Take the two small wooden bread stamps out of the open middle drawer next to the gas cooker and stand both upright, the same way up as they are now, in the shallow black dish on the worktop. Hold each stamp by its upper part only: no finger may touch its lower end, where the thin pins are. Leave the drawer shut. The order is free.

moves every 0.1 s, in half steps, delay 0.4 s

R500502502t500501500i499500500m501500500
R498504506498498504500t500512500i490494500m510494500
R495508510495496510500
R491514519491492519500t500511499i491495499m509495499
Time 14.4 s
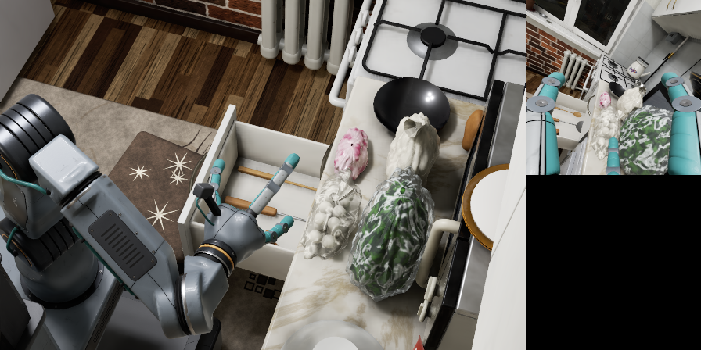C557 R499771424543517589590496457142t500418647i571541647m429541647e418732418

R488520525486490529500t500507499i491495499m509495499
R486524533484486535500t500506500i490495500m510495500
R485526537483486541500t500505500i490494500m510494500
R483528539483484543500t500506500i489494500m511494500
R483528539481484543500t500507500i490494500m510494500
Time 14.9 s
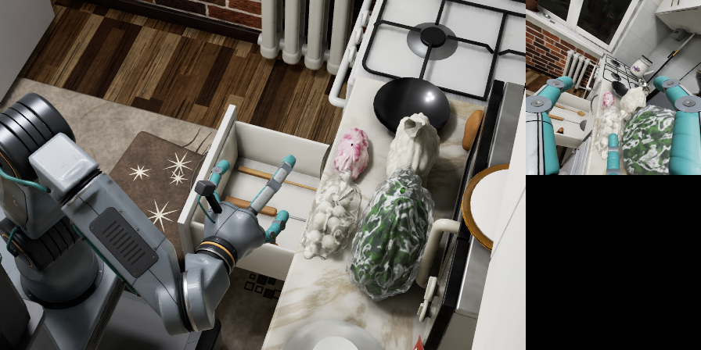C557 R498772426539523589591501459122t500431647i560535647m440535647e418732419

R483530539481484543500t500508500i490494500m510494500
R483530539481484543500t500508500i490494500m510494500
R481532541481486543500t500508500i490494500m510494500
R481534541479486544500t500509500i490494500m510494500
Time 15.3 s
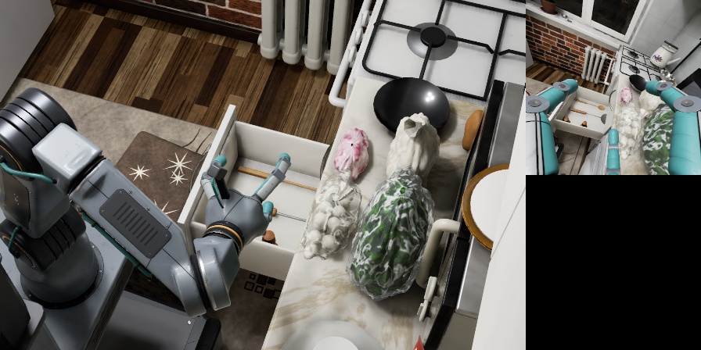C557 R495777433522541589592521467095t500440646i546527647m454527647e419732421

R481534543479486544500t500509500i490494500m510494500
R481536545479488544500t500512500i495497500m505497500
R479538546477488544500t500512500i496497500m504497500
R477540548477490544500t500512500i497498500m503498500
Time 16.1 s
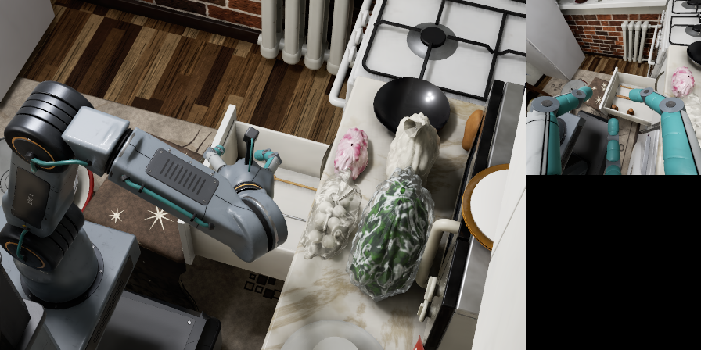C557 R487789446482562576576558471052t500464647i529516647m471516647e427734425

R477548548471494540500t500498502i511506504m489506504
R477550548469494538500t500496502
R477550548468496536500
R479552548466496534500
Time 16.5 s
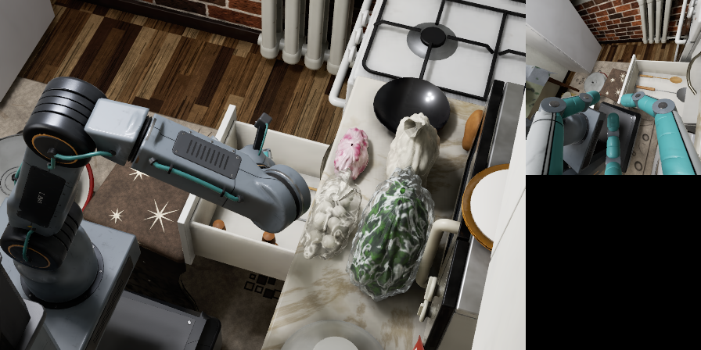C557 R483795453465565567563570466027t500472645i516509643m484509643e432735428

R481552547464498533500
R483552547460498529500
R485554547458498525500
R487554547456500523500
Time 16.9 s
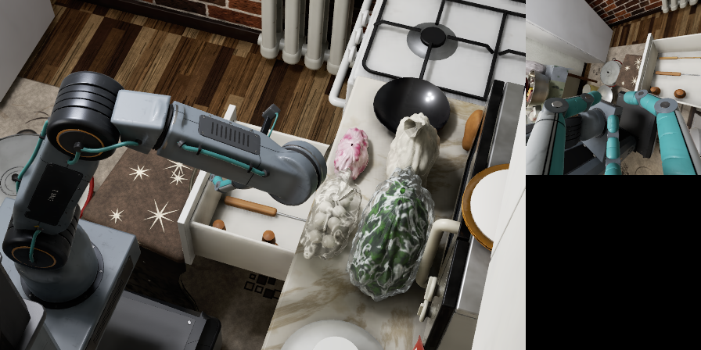C557 R479803461448566554548575455042t500470646i525514646m475514646e439738433

R489558545455502519500
R491558543455502515500
R493562541453504511500
R495564540452504507500
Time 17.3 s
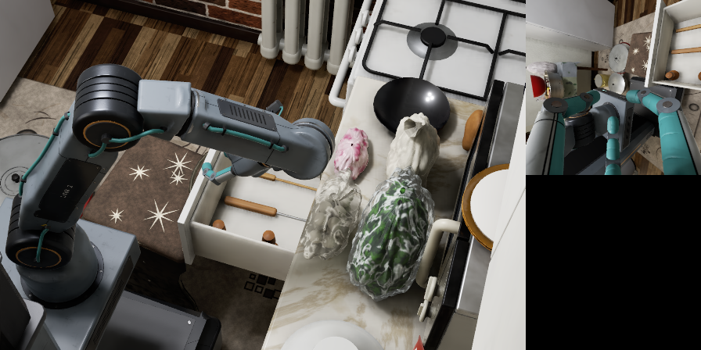C557 R476812468436566538536570438045t500470646i526515647m474515647e445741440

R497568538452508503500
R499572536452508499500
R500578532452510495500
R500582530451512491500
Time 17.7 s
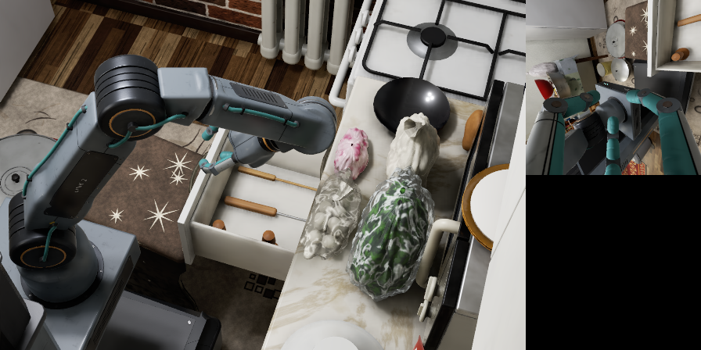C557 R474821474430568521529554421045t500470646i526515647m474515647e451745448

R502586526453514487500
R502586524455514483500
R504588522457514481500
R503590520458514479500
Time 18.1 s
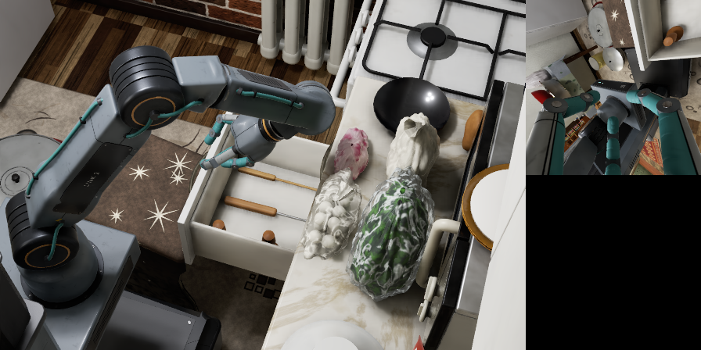C557 R474834480430571504525530408045t500470646i526515647m474515647e455750456

R503592518458514475500
R503592516460514473500
R501594516462514471500
R501596514464514470500
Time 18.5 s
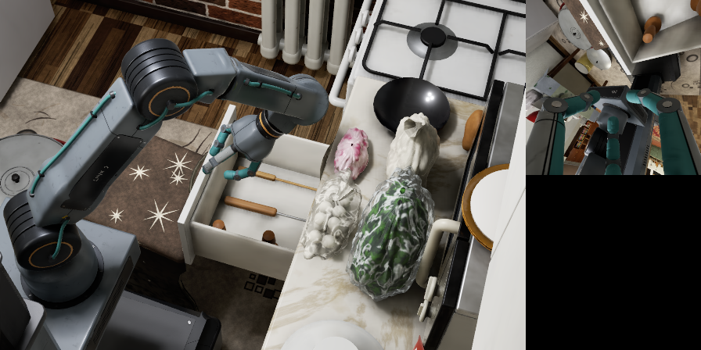C557 R475848484436576490518502402045t500470646i526515647m474515647e459755464

R497606510466514468500
R494616504470512470500
R492612499478510473500
R491598493487506483500
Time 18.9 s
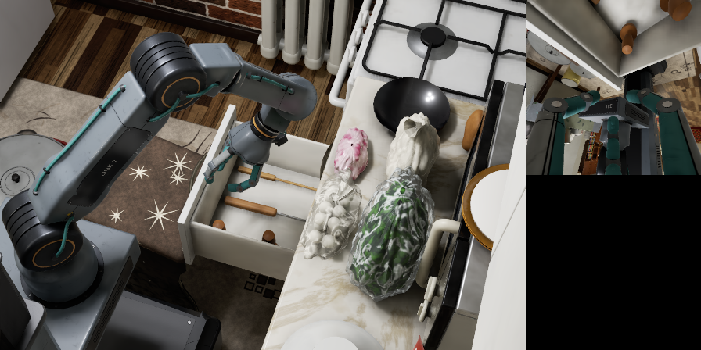C557 R476864486446581476509477403045t500470646i526515647m474515647e461761473

R493566492493504490500
R495536492
R498514496500500498500
hold
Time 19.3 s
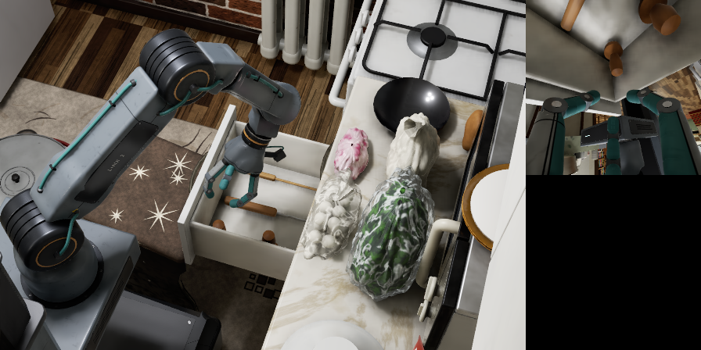C557 R476882486457583465497460408045t500470646i526515647m474515647e463770481

R500502500
hold
hold
R500504500
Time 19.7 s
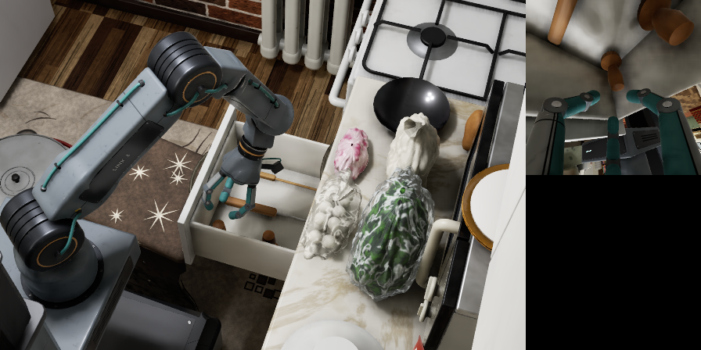C557 R475889485459584464495458409045t500470646i526515647m474515647e465772483

R498516494
R493530490
R491544485
R489550483
R489554481
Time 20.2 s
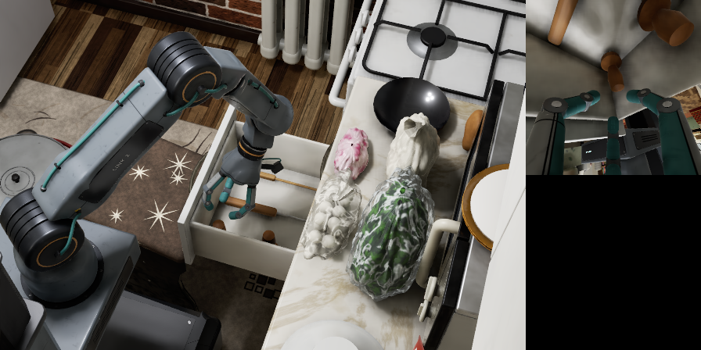C557 R475889485459584464495458409045t500470646i526515647m474515647e465773483

R489554481500500498500
R491550483
R493542484
R495528488
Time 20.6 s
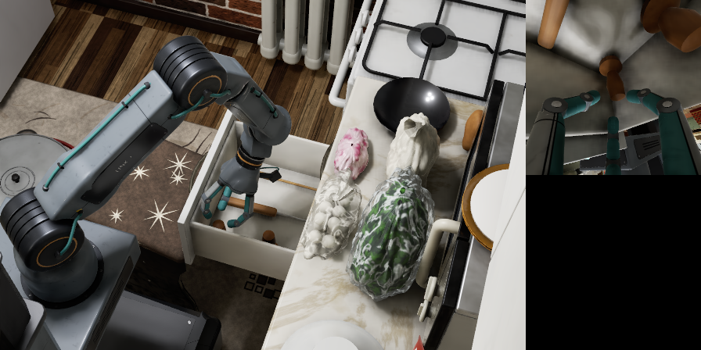C557 R473897483459584464495458409045t500470646i526515647m474515647e467777483

hold
R498506498
Rt500506500i495498500m505497500
Rt500512500i490494500m510494500
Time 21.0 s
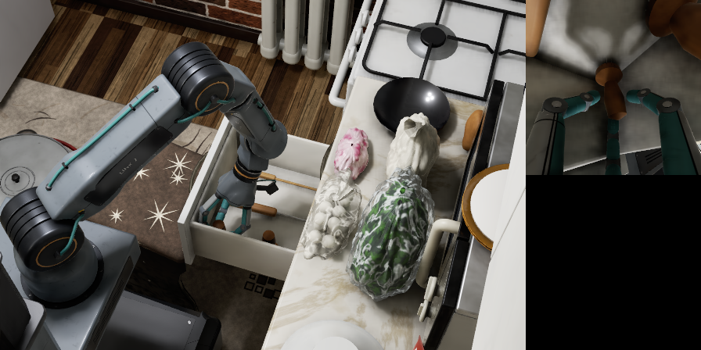C557 R472904480460584464495458409045t500470646i526515647m474515647e470781484

Ri489494500m511494500
Rt500502499i497498499m503499499
Rt500502498i494497496m504498497
Rt500506496i490494494m508496495
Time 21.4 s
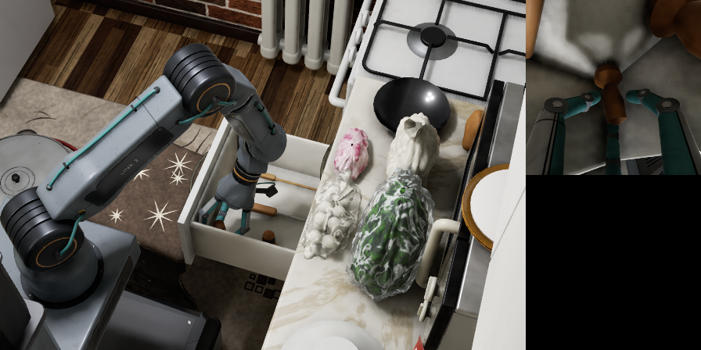C557 R472905480460584464495458409032t500477647i521512647m479512647e470782484

hold
hold
R500492502
R502480506
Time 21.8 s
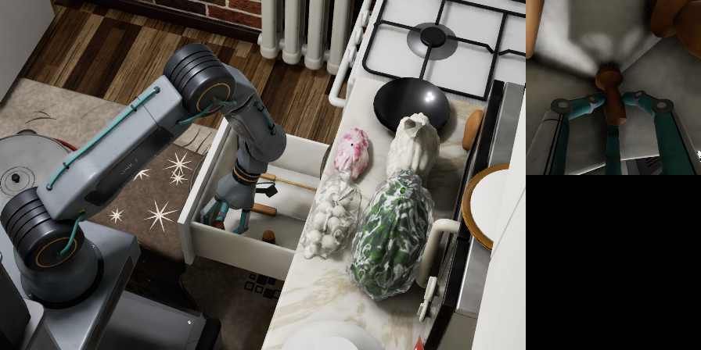C557 R472905480460584464495458409029t500477646i520511646m481510646e470782484

R503464510
R503454512
R503450514t500507497i490494495m508496496
R503454512m509496496
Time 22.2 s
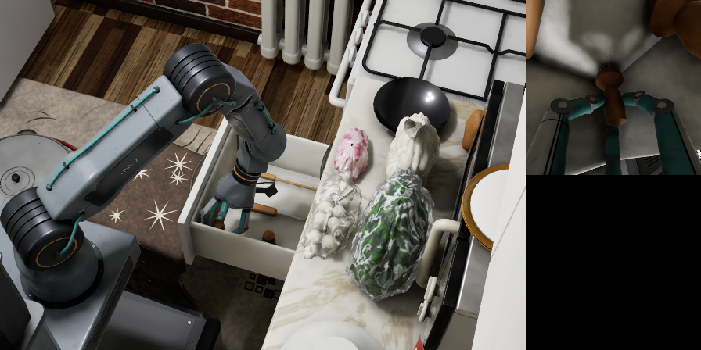C557 R472903480460584464495458409028t500478646i520511646m481510645e470781484

R503470508
hold
R500496500
hold
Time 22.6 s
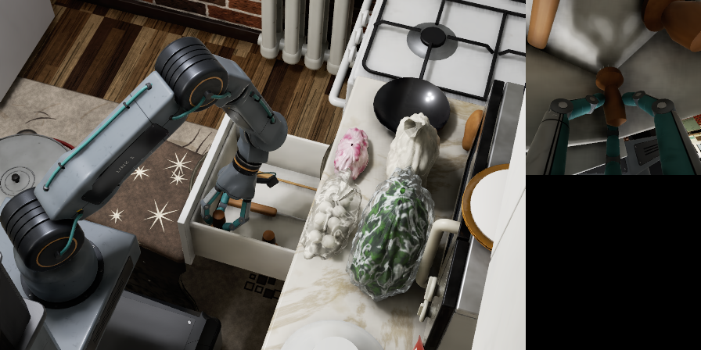C557 R473895482460584464495458409028t500478645i520511646m481510645e466775483

hold
hold
hold
hold
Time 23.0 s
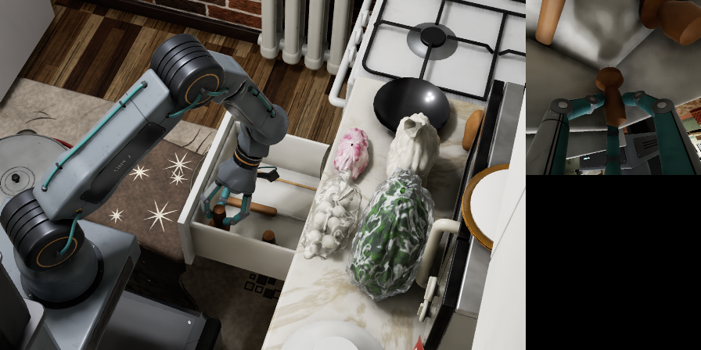C557 R473893483460584464495458409028t500478645i520511646m481510645e466774483

R500504498
hold
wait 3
R498492500e498486498
R498476500e498470498
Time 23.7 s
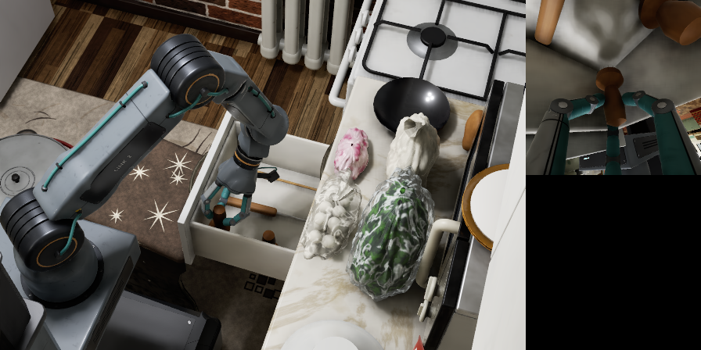C557 R473894482460584464495458409028t500478645i520511646m481510645e466774483

R500456500e496450498
R500442500e494438496
R500438500e494434496
R500440500i490493495m508496497e494436496
R498446500e496440498
R500456500e500448500
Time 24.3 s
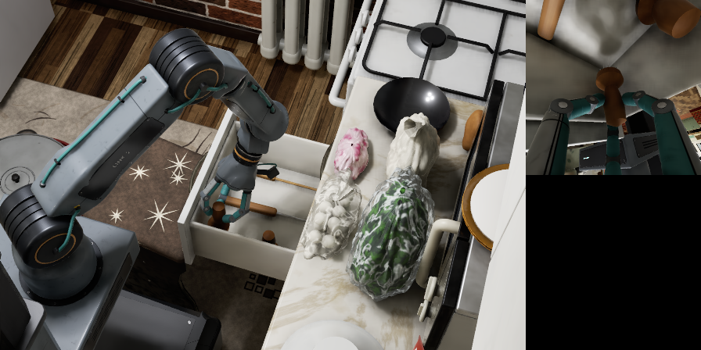C557 R473886483460584464495458409028t500478645i520511646m481510645e465768483

Re502464502
hold
hold
hold
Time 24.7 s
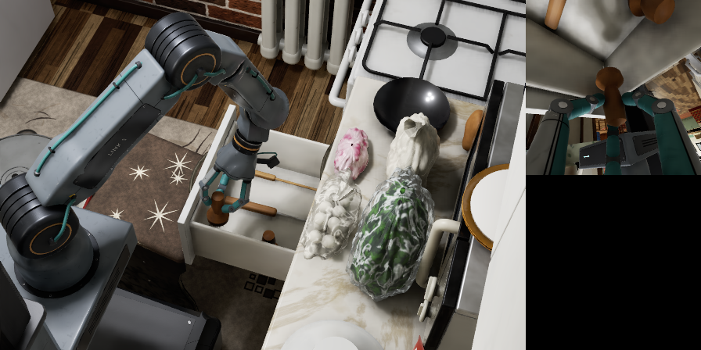C557 R473877483460584464495458409028t500478645i520511646m481510645e465758482

hold
R500480500500496500500
R504460504500492500500
R513436509500480500500
R521422517502468498500
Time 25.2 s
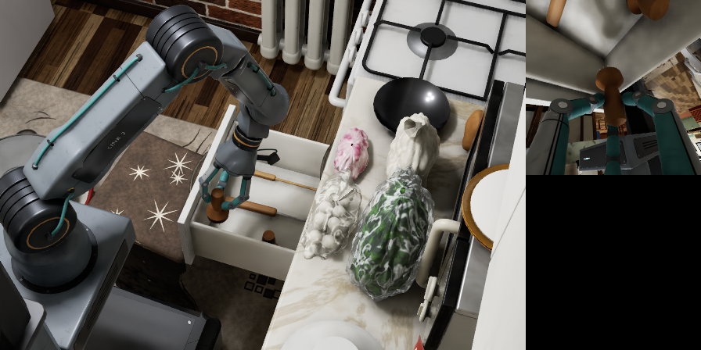C557 R473876483460584464495458409028t500478645i520511646m481510645e466757483

R529416520502458498500
R534414522502454498500
R538420521502452500500
R540422523502452500500
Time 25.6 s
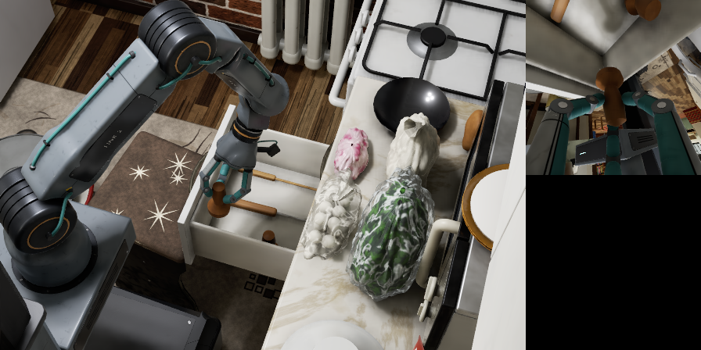C557 R475867484464584460503459409028t500478645i520510646m481510645e462751482

R542426523502450500500
R544428523500450498500m507496497
R546430521500450498500
R548430521500452500500
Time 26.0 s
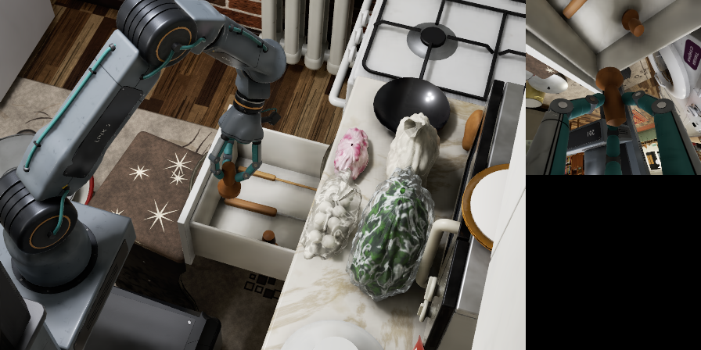C557 R481853487476585454528460413028t500478645i520510646m481510645e454744482

R548430521502452500500
R550430521502452500500
R551432518502450500500
R553434518502450500500
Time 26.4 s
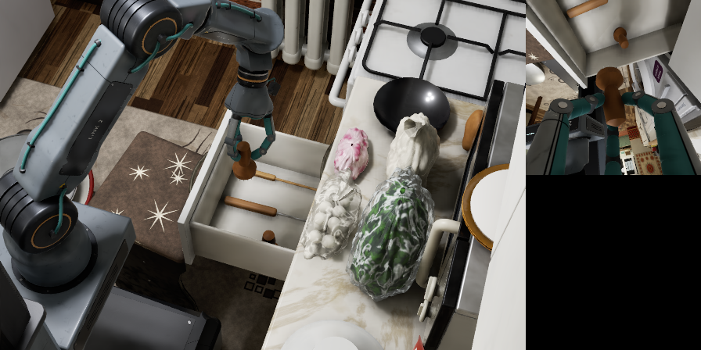C557 R490841491491586449551460424028t500478645i520510646m481510645e449740481

R555436518502450500500
R555436518502450500500
R557436516500450500500
R557438516500450500500
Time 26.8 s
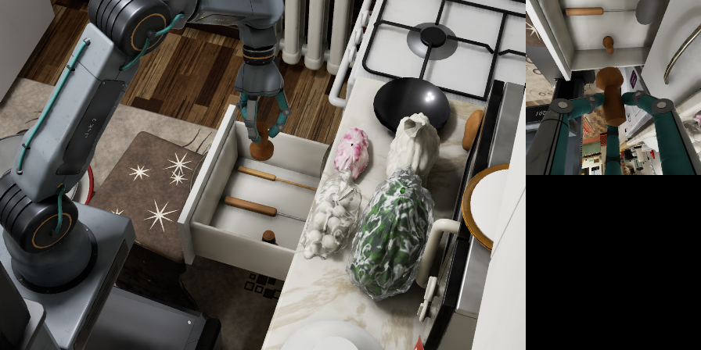C557 R499829494505586450571462441028t500478645i520510646m481510645e446736480

R559438514502452500500
R561440514502452500500
R563442514502452500500
R565444513502450500500
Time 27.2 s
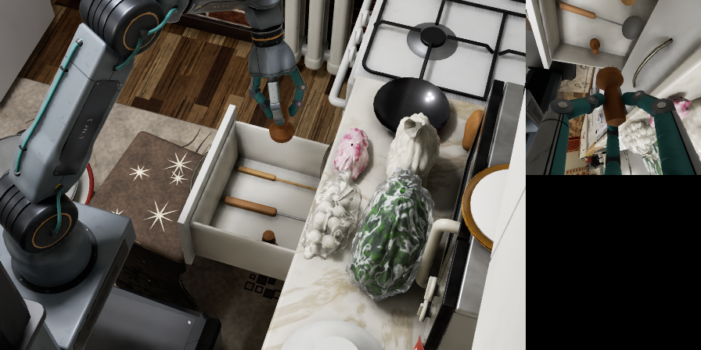C557 R509818497519587454585462464028t500478645i520510646m481510645e444734477

R565446513502450500500
R567448511502450500500
R569452509500452500500t500508497m506496498
R571456509500450500500
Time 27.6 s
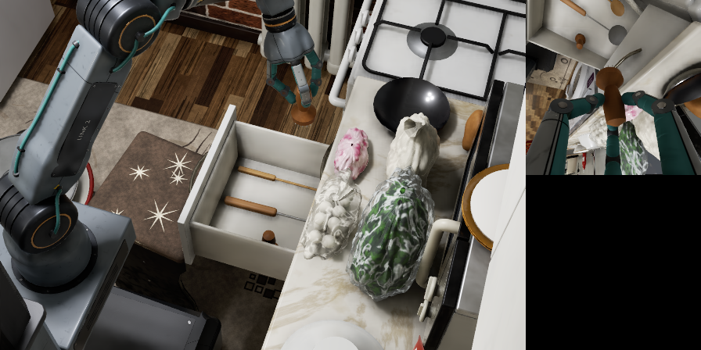C557 R520808500530588462592463488028t500478645i520510646m481510645e444732475

R573462509500450500500
R575464509502450502500
R577470507502450502500
R581476506502450502500
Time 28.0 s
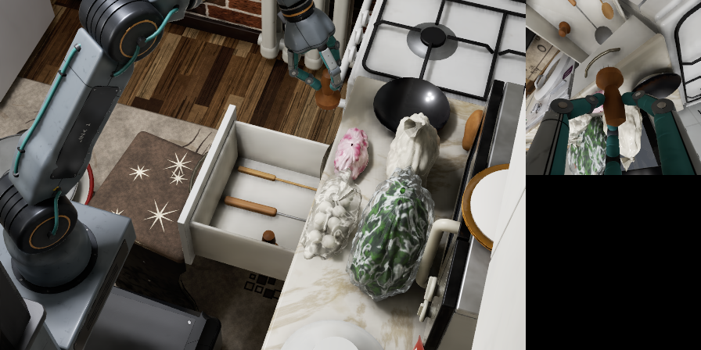C557 R532800502539588473592464515028t500478646i520511645m481510645e446732472

R582484504500450500500
R586490504500452500500
R588500502500452500500
R590510502500450502500
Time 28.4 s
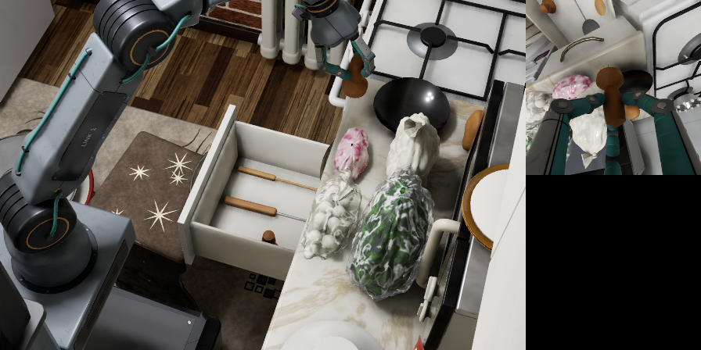C557 R545794504544589486584465541028t500478646i520511645m481510646e451735470

R588524502500452502500
R582538500502456502500i491492495m507498497
R562548500502466500500
R540550499500478500500
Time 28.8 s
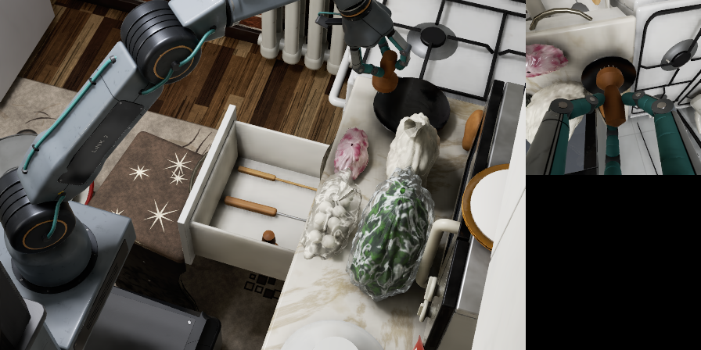C557 R560793505545589498570466563028t500478646i520511645m481509646e462743469

R518536501
hold
hold
R496500498502500498500
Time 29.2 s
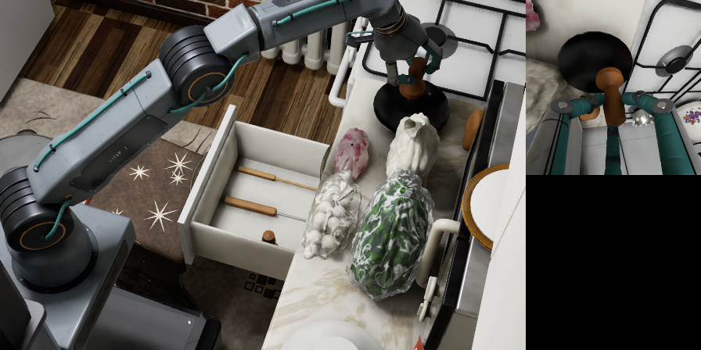C557 R572801506543590509555466577028t500478646i520510645m481510645e473756469

hold
hold
hold
hold
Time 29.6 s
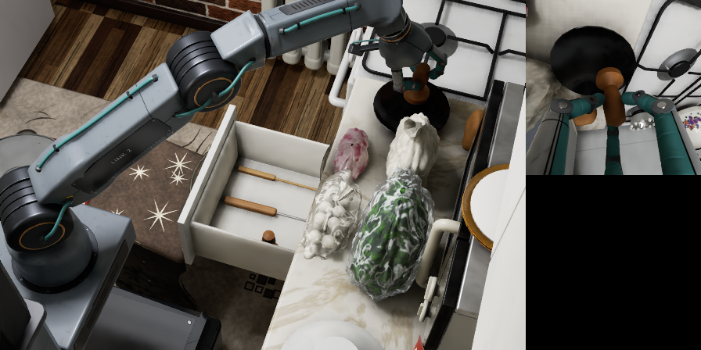C557 R573802506543590509554466577028t500478646i520510645m481510645e474757469

hold
Ri490494495m506497498
hold
R496500500
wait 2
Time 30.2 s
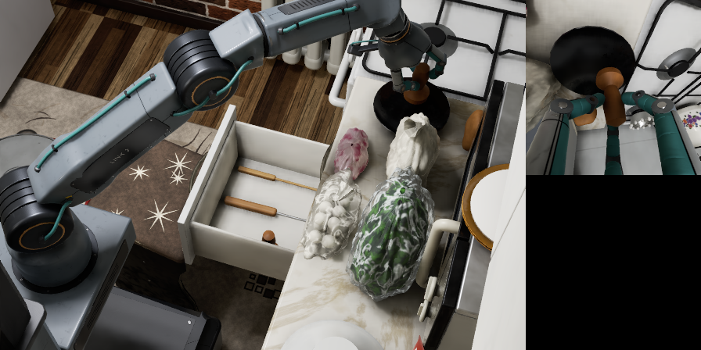C557 R572802506544589509554465577028t500478646i520510645m481510645e473756468

hold
hold
R498504500
R498508500498500498500
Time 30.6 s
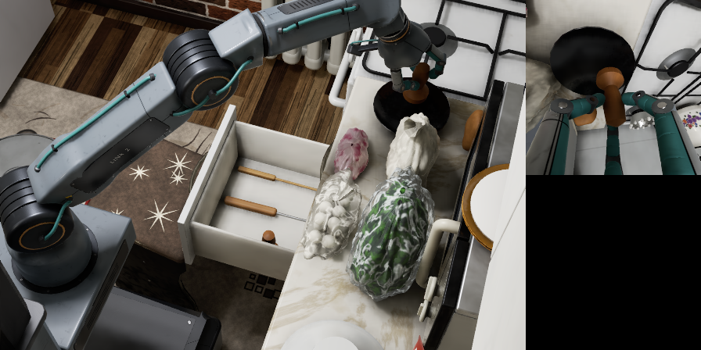C557 R572802506544589509554465577028t500478645i520511645m481510646e473756468

R500512500
R500514500498500496500
R500516500498500496500
R500516502498500496500
R500516502
R500514500498500498500
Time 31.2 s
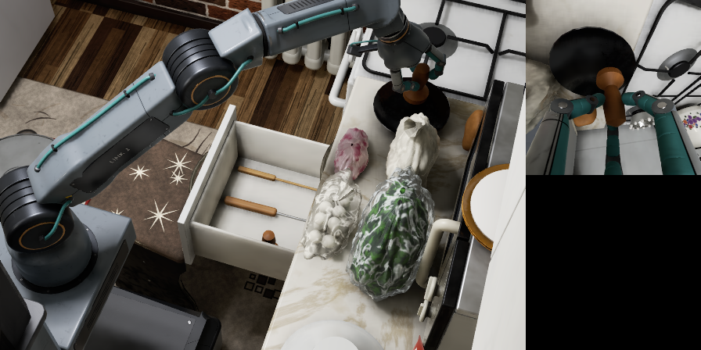C557 R572803506544589509554466577028t500478645i520511645m481510646e473756469

R498514500
R498512500
R498510500
R498510498
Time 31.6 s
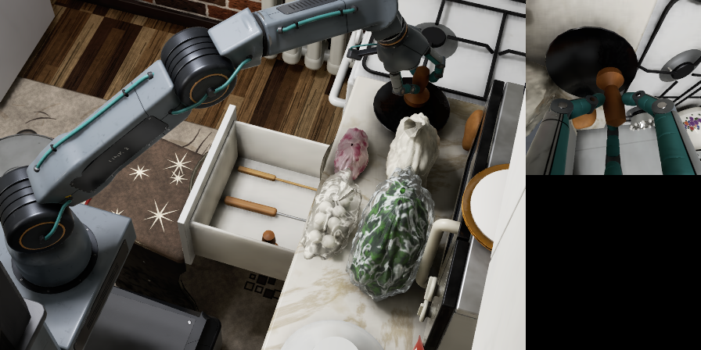C557 R573806506546588508553466577028t500478645i520511645m481510646e472755469

R498510498
R498510498
R498510500
R498512500
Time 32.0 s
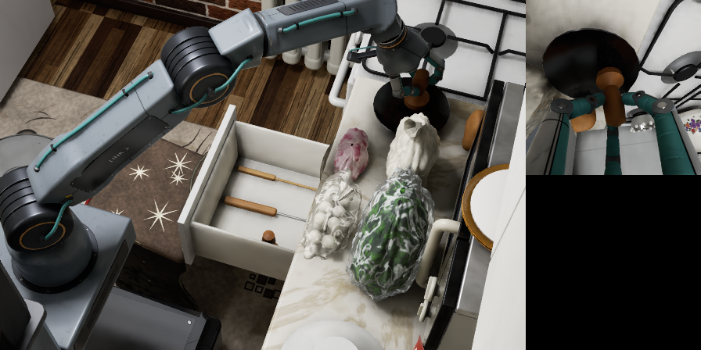C557 R573808506546588507553466578028t500478645i520511645m481510646e472755469

R498500500
hold
hold
hold
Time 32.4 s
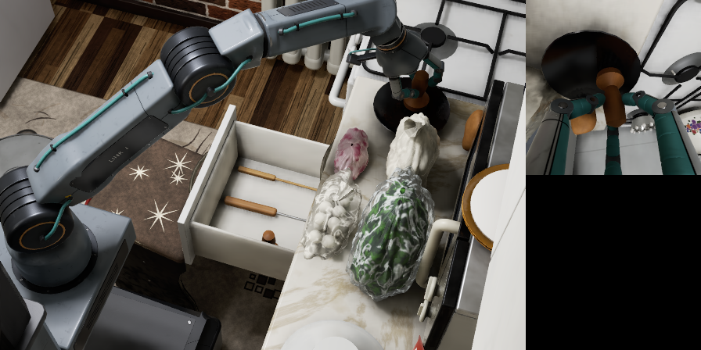C557 R573809506546588507553466578027t500479645i519511645m481510646e472755469

hold
hold
Rt500504498i495496498m504498499
Rt500501500i499500500m501500500
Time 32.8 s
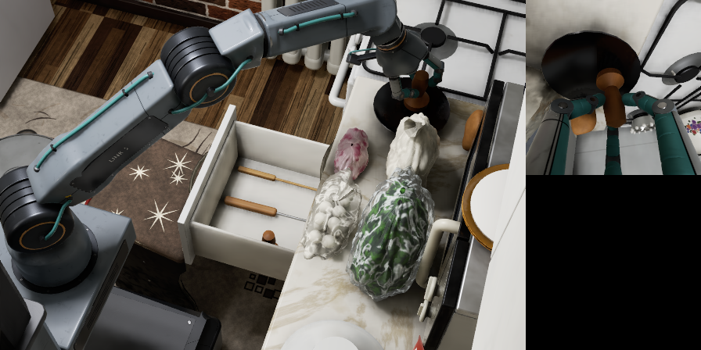C557 R573809506546588507553466578028t500479645i519511645m481510646e472755469

Rt500498500i502501500m498501500
Rt500496500i503502500m497502500
Rt500493500i505503500m494504500
Rt500493501i506503501m494504500
Ri504502501
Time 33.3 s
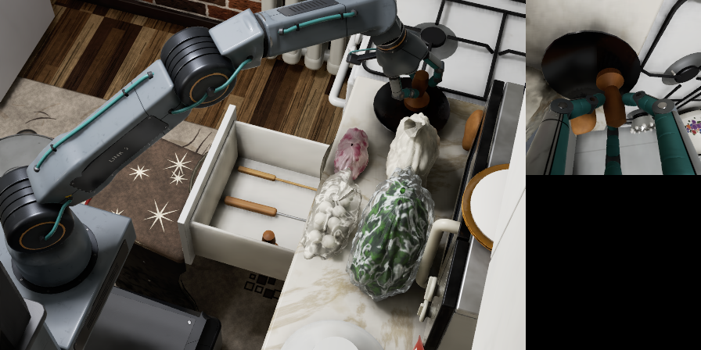C557 R573809506546588507553466578029t500478646i520512645m480510646e472755469

hold
R494494498
R488476497500500498500t500499500
R470456496500502494500
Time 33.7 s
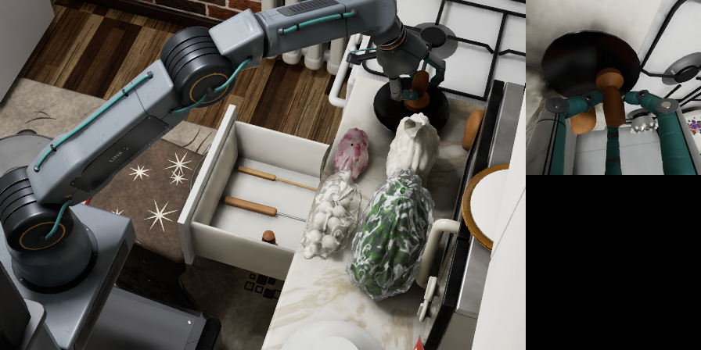C557 R573809506546588507553466578042t500471646i525515646m475514646e472755469

R448442496499506488500
R425448495497510482500
R416468496496514476500
R424490497496514478500
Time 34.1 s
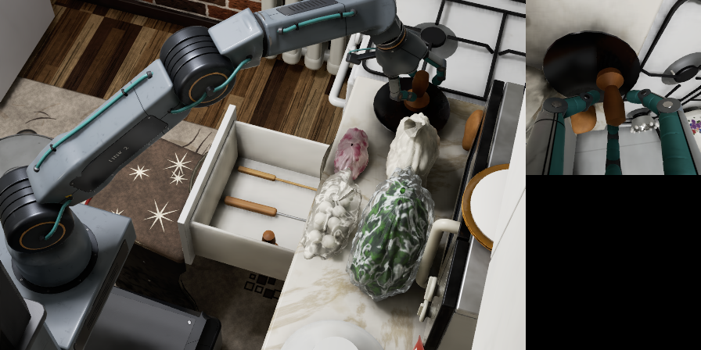C557 R572805506547588507553466578045t500469646i526515646m473515646e470752469

R450500499
R476504500
hold
hold
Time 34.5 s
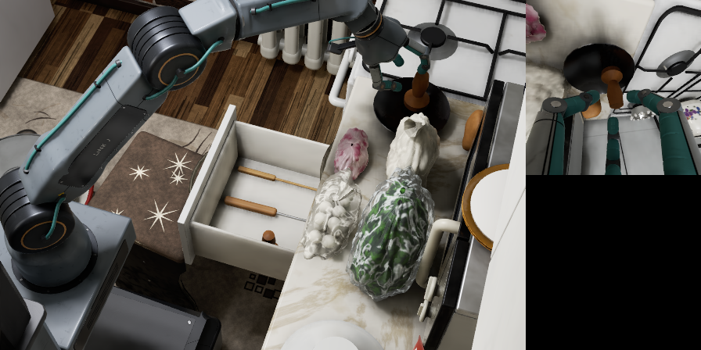C557 R561799505556583503553461575045t500469646i526515646m473515646e455736467

hold
R472512498497506490500t500497500i503502500m498502500
R440526496495514482500
R403544493492520474500
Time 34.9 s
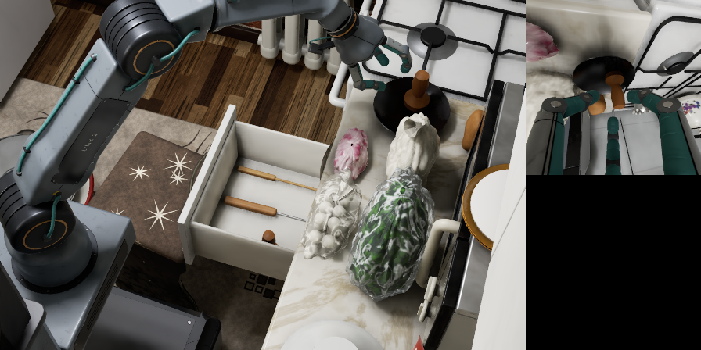C557 R557799505560580501554460574045t500469646i526515646m473515646e452734466

R387558490490524475500
R383572486490526477500
R386582482493528480500
R394592475493528484500
R404598471495528490500
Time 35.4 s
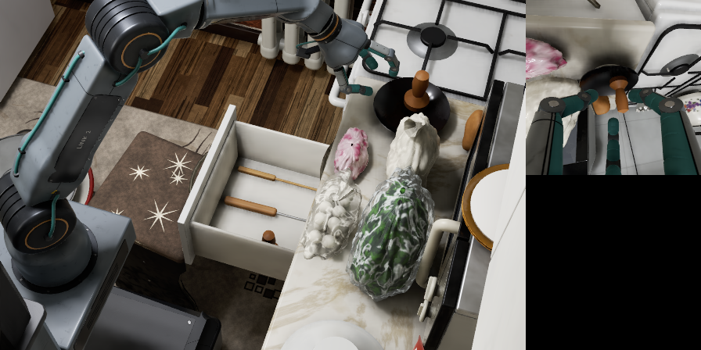C557 R547803504567574493555457571051t500466646i529517646m471517646e443728467

R411604466496528496500
R419610464496528500500
R425614461498526506500
R431618461501526510500
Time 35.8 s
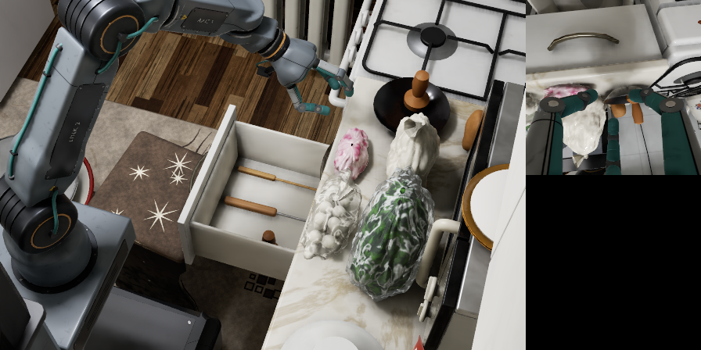C557 R528816501573566479561453564051t500466646i529517646m471517646e437728473

R437620458503526514500
R441622458503526516500
R447622458505524520500
R451624457508524522500
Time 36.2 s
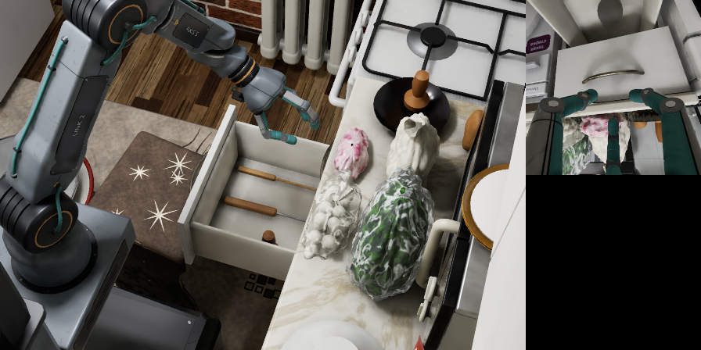C557 R514835494568565467570455555051t500466646i529517646m471517646e440733481

R457626457510522525500
R463628456512522525500
R471628458512518523500
R481624461511514517500
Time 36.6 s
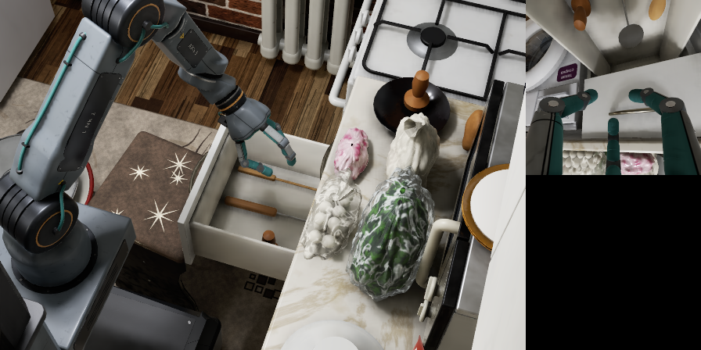C557 R504855487557572459581460543051t500466646i529517646m471517646e446742488

R492606468507508512500
R500584476505504508500
R501552486502502504500
hold
